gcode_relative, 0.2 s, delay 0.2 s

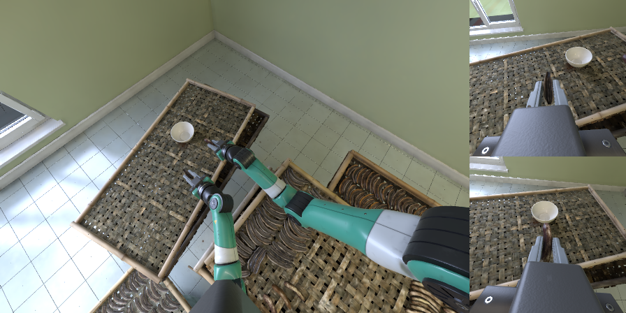R 536 -200 314, 79 0 -62, 0 -100 0, 17. L 502 -27 315, 84 6 -54, 7 -100 0, 18. Base. Camera 239 -41 973, 25 -26 -93, -73 -69 0

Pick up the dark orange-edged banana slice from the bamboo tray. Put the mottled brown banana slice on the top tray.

T1 G91 G1 X0.0 Y0.0 Z0.0 A0.0 B0.0 C0.0 S15.7
T2 G91 G1 X0.0 Y0.0 Z0.0 A0.0 B0.0 C0.0 S17.1
M100 (base) -56.5 -10.1 -0.8
